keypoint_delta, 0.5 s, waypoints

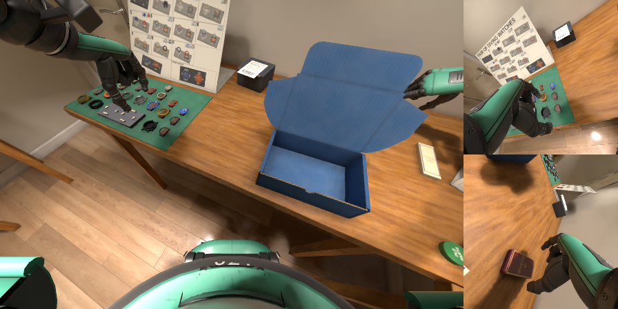R 555 316 407, 12 91 40, -95 -1 31, 54, tips 15 0 124, 15 93 125, 6 43 74, -9 40 67, -21 39 59. L -220 216 310, 0 100 -1, -21 -1 -98, 39, tips 15 -9 124, 15 -84 125, 6 -43 74, -10 -40 66, -22 -39 60. Base. Head 0 48. Camera 1273, 0 83 56, 100 0 0

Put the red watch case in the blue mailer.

R506559498495500501504500499t500504500i500497500m500500500r500500500l500500500 L500501501499499496501499504t500500500i500500500r500500500l500501499 B500500500
